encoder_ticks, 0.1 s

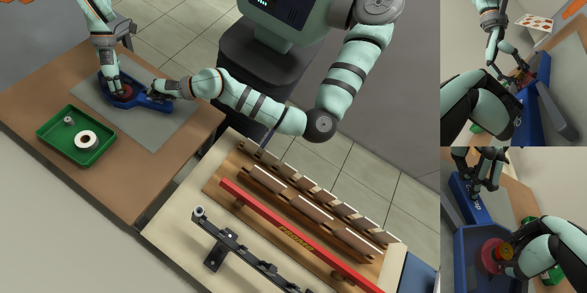R joints 78 80 -86 106 100 -35 7, 511 -253 898, 1 0 -100, 72 69 1, 20, tips 12 23 104, 20 60 106, 5 51 103. L joints 64 23 -67 97 36 -44 52, 470 -149 890, 23 -37 -90, -48 77 -43, 0, tips 18 -37 68, 14 -43 105, 5 -37 63. Torso joints 236. Base. Camera 764 195 1483, -43 -15 -89, -57 81 14
2932,2957,1067,3257,3185,1653,2130,20,12,23,104,20,60,106,5,51,103,2779,2310,1280,3155,2459,1548,2642,0,18,-37,68,14,-43,105,5,-37,63,236,0,0,2048

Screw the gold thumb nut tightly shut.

2932,2956,1068,3253,3190,1652,2125,22,13,22,104,20,59,106,5,53,103,2778,2304,1273,3137,2458,1555,2637,0,18,-37,68,13,-45,105,5,-36,62,235,0,0,2048
